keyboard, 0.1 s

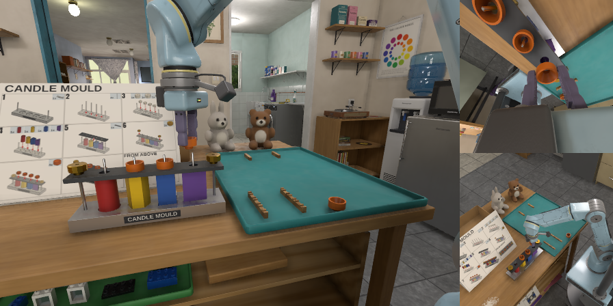R -87 79 413, 0 100 0, 28 0 96, 31. Base. Camera 232, 0 25 97, 100 1 0

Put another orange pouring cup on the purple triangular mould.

> d2 f1 s1 x6
